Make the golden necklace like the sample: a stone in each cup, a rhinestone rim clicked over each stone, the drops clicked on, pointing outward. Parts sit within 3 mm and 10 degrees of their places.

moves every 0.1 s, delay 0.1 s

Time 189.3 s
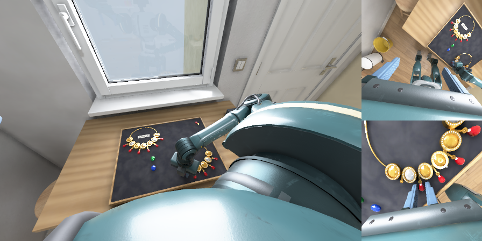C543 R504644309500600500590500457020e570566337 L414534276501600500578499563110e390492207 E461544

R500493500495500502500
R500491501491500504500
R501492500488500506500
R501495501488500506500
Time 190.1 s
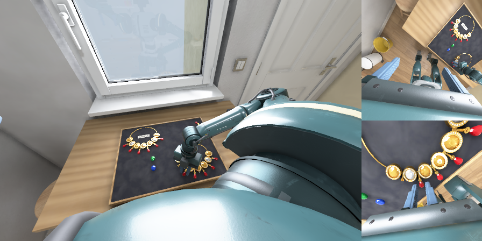C543 R504641310490597479590500457020e579559335 L414534276501600500578499563110e390492207 E461544

hold
R500500499500500500480
hold
hold
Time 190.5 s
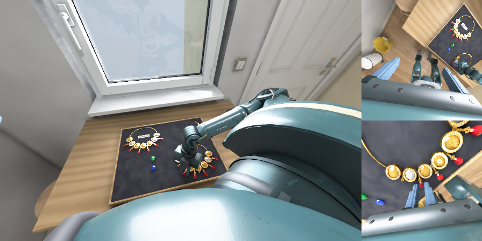C543 R504641309490597478590500457011e579559335 L414534276501600500578499563110e390492207 E461544

hold
hold
hold
R500501501
R500503501
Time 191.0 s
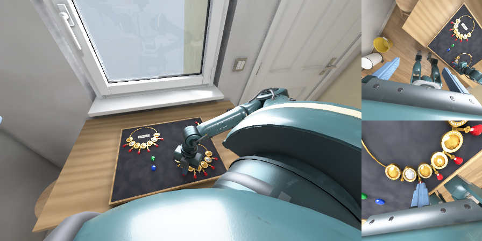C543 R504641309490597478590500457000e579559335 L414534276501600500578499563110e390492207 E461544

R500506500
R500509499
R500509500
R500511500
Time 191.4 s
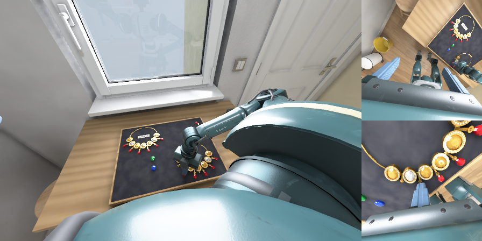C543 R504643310490597478590500457000e578560335 L414534276501600500578499563110e390492207 E461544

R501512500
R500512500
R500508500
R500500500
R500496500
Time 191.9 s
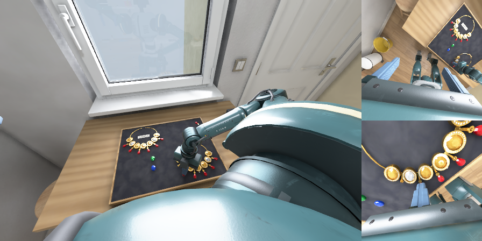C543 R504643310490597478590500457000e578560336 L414535276501600500578499563110e390492207 E461544

R500496500
hold
hold
hold
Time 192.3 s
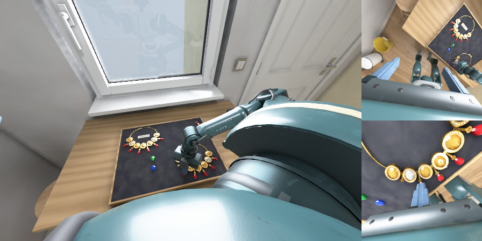C543 R504641310490597478590500457000e578560335 L414534276501600500578499563110e390492207 E461544

R500496500500500500523
R501492501500501500500
R502491509500506500500
R504492520501513499500
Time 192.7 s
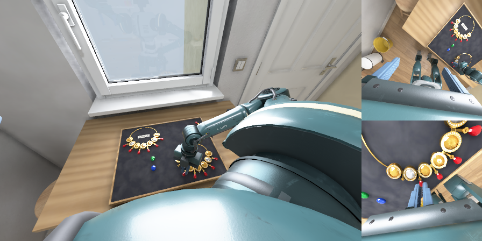C543 R505639310490597478590500456012e579559335 L414534276501600500578499563110e390492207 E461544

R508492538503523499500
R512492552503532498500
R514493560503538497500
R515494561503539496500e508486497
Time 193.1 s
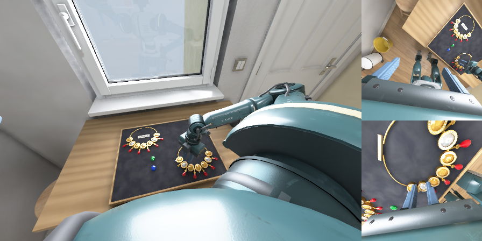C543 R508636327486598486568500426023e585553333 L414534276501600500578499563110e390492207 E461544

R515496562503539496500
R515498562502539496500
R516500561501539495500
R516501561501539495500
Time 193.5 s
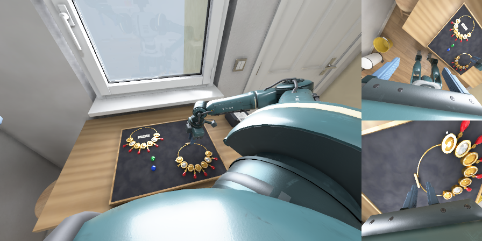C543 R515635353488599497517499401023e587550332 L414535276501600500578499563110e390492207 E461544

R516502560500538495500
R515504556499537495500
R511504541499527497500
R507502526500516498500
